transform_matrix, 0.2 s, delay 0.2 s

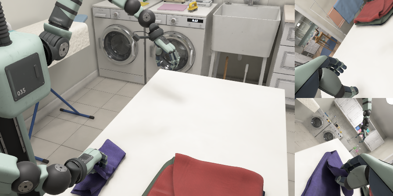R 442 -101 39, 1 44 -90, 4 90 44, 7, tips 12 30 104, 17 49 104, 3 50 104, -10 49 102. L 497 370 196, 0 1 -100, -99 16 0, 49, tips 12 -8 105, 18 -70 106, 3 -70 105, -11 -71 102. Base. Camera 825 -594 640, -34 79 -51, 92 39 -1
right matrix: -0.999 0.039 0.012 0.442 0.040 0.896 0.441 -0.101 0.006 0.441 -0.897 0.039; gripper: 0.007; thumb: 0.012 0.030 0.104; index: 0.017 0.049 0.104; middle: 0.003 0.050 0.104; ring: -0.010 0.049 0.102
left matrix: -0.162 -0.987 0.001 0.497 -0.987 0.162 0.008 0.370 -0.008 0.000 -1.000 0.196; gripper: 0.049; thumb: 0.012 -0.008 0.105; index: 0.018 -0.070 0.106; middle: 0.003 -0.070 0.105; ring: -0.011 -0.071 0.102
base: 0.000 0.000 0.000

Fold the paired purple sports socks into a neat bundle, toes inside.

right matrix: -0.999 0.041 0.005 0.441 0.040 0.941 0.336 -0.124 0.009 0.336 -0.942 0.039; gripper: 0.025; thumb: 0.012 0.020 0.104; index: 0.018 0.058 0.105; middle: 0.003 0.058 0.105; ring: -0.010 0.059 0.102
left matrix: -0.162 -0.987 0.001 0.497 -0.987 0.162 0.007 0.370 -0.007 0.000 -1.000 0.196; gripper: 0.050; thumb: 0.013 -0.008 0.105; middle: 0.003 -0.071 0.105
